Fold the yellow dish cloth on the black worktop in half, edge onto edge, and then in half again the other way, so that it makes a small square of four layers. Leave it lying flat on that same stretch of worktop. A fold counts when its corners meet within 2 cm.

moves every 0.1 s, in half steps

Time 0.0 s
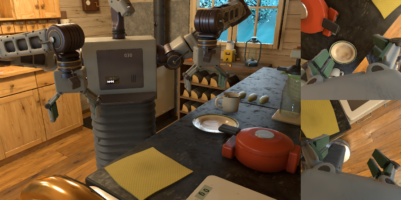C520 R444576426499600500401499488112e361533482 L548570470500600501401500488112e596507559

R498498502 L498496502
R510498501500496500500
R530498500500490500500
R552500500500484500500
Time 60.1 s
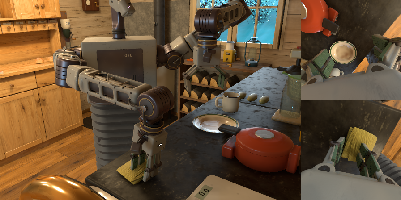C520 R493614416483597519432475569044e430552476 L548570470500600501401500488112e596507559

R502500498502500504500
R502500498502500504496
R500498500502500502490
R500498502502498502495
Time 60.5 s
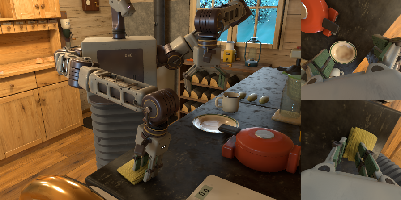C520 R494614415480596521433471569033e439555480 L548570470500600501401500488112e596507558

R498498504502498502497e573524543
R497498508500500500500e548518529
hold
hold
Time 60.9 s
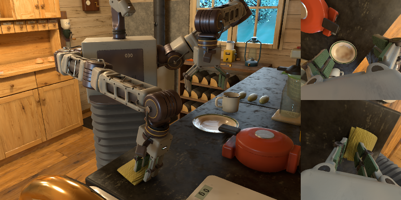C520 R494614415479595522433469568031e449558486 L548571470500600501401500488112e596507558

R493500508
hold
hold
hold
hold
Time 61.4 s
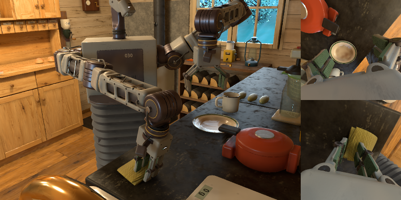C520 R494614415478595522433469568031e449558486 L548570470500600501401500488112e596507559

R496498506498500498500e463490477
R496496506496500496500
R491494507494500496500
R493492508494500494500
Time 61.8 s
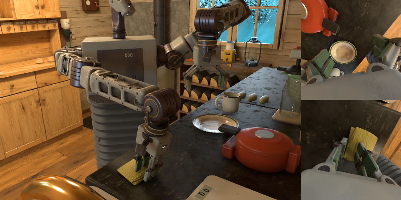C520 R494614415480596519433472569031e438554479 L548570470500600501401500488112e596507558

R496490504494500494500
R498488504494500494500
R498486504495500492500
R498482502493500491500
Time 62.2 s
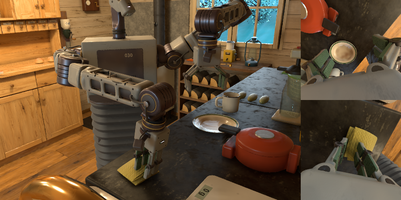C520 R494612415484598515431478570030e429551475 L548570470500600501401500488112e596507559

R498478502491502491500
R498472504491502489500
R494464506489500487500
R491456507487500487500
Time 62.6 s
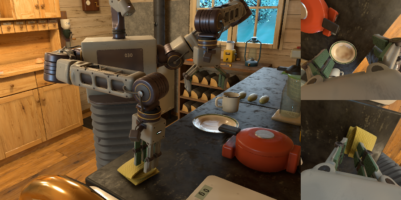C520 R494606415492599508431489571030e418546473 L548570470500600501401500488112e596507559

R491462507491500491500
hold
R500496504500500498500
hold
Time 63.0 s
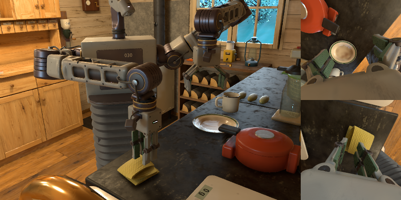C520 R494602416496600503430495572030e412544472 L548570470500600501401500488112e596507559

hold
hold
R498496500
R500494498
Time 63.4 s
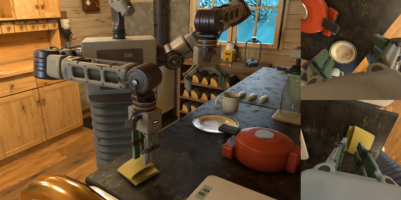C520 R494602416497600503430495572030e412544472 L548570470500600501401500488112e596507559

hold
R498496502
hold
hold
hold
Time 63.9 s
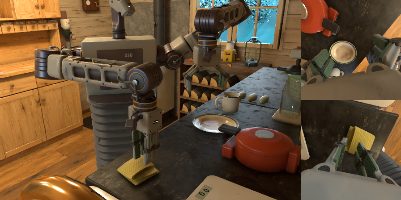C520 R494601415497600503430495572030e413544472 L548570470500600501401500488112e596507559

R491496511498500498525
R487498519494500494540
R484500523494500494540
R486504523494500494540
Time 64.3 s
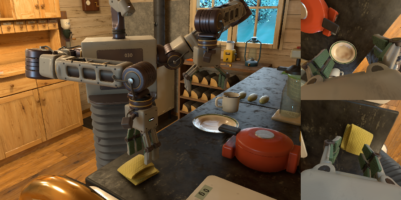C520 R492602419500600500430500572072e406543471 L548570470500600501401500488112e596507559

R488512521494500496538
R491518519496500496531
R491524517
R491528513
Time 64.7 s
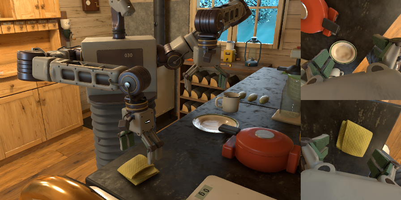C520 R490607423503600497430504572112e399544471 L548570470500600501401500488112e596507559

R493532508
R496532504e504514498
R498534502e508512499
R500532502
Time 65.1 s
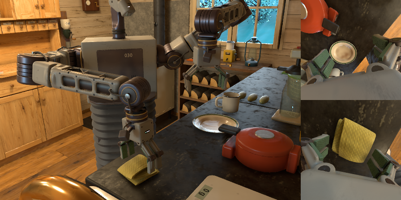C520 R490615423503600497430504572112e398547470 L548570470500600501401500488112e596507559

R498528502
R496520502
R496510502
R498502502
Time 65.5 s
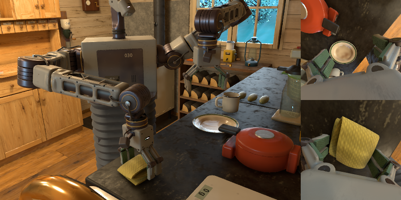C520 R490619423503600497430504571112e398550470 L548570470500600501401500488112e596507559

hold
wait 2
R498498502
R498500504502500502497
R496498504
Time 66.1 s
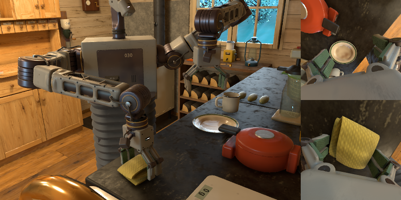C520 R490620423502600498430503572112e399550470 L548570470500600501401500488112e596507559

R496494504500500500500
R496492504500500498494
R496494504
R496494504500500500497
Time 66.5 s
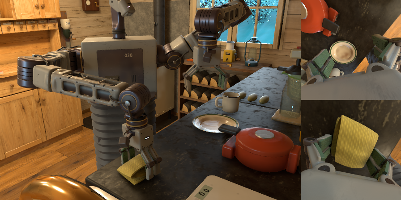C520 R489619423502600498430503572104e398550470 L548570470500600501401500488112e596507559

R496492504498500500493
R496492504
R496492504500500500497
R496492504
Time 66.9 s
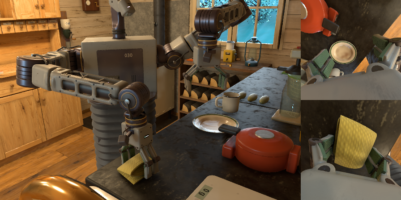C520 R489618424502600498430503572094e397549470 L548570470500600501401500488112e596507559

R496492504500500500497
R496492506
R496492506500500500497
R496492506
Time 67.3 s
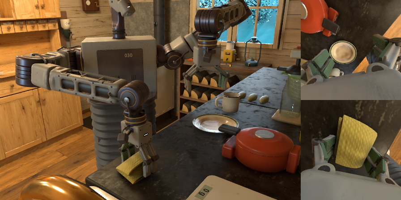C520 R488617424502600498430503572089e397548470 L548570470500600501401500488112e596507559

R496494504
R496496504
hold
hold
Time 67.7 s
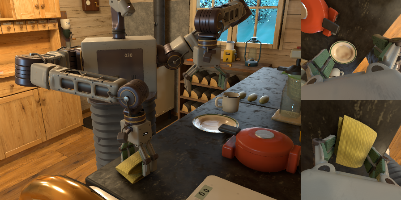C520 R488616425502600498430503572089e396548470 L548570470500600501401500488112e596507559

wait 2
R496494502
R496492504498500498497
R496490504498500498497
R496490504498500498500
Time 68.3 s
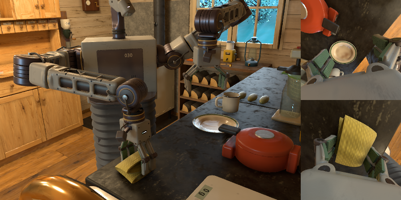C520 R488615425503600497430504572086e395548470 L548570470500600501401500488112e596507559

hold
R498494504498500498500
hold
hold
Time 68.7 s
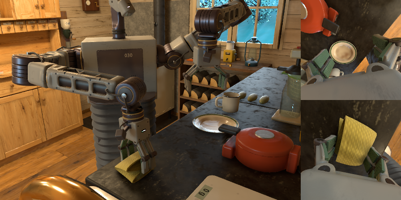C520 R488615425504600496430505572086e394547470 L548570470500600501401500488112e596507559

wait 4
R498502502
R496506502502500502500
R489506507502498502500
R483502515500496500500
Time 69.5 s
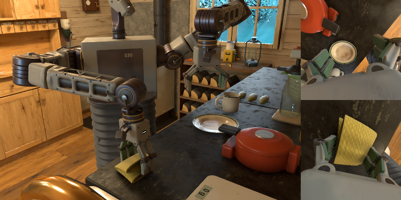C520 R487616426503600497430504571086e394548470 L548570470500600501401500488112e596507559

R475498520498494498500
R468496526498494498500e466494504
R464498530500494500500e464494505
R464498532500492500500e466494506
